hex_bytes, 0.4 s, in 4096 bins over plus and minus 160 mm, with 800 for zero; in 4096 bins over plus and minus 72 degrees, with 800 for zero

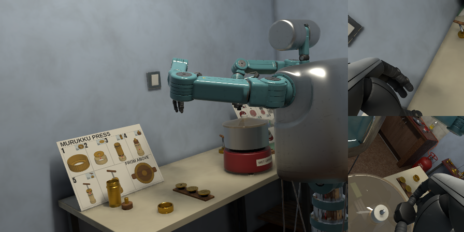R 288 233 1686, 0 100 0, -48 0 -88, 17, tips 17 24 106, 17 68 108, 6 45 63. L 8 201 1616, 0 100 -1, 28 -1 -96, 34, tips 15 -22 125, 24 -72 125, 6 -71 126. Base. Camera 528, -1 14 99, 100 10 0

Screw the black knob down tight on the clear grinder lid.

918808876800800800FB1800800800800800800800800800800800800800800800A43800800800800800800800800800800800800
